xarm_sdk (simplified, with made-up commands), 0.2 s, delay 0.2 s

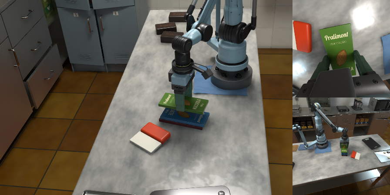R 267 120 976, 0 0 -100, -72 -69 0, 69. Camera 739 1073 1757, -27 -77 -58, -91 40 -9
arm.set_servo_cartesian([267.1, 120.3, 975.9, -180.0, -0.4, -46.4])
arm.set_gripper_position(628)

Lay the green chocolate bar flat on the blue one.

arm.set_servo_cartesian([268.9, 128.3, 968.9, -179.7, -0.3, -46.5])
arm.set_gripper_position(584)
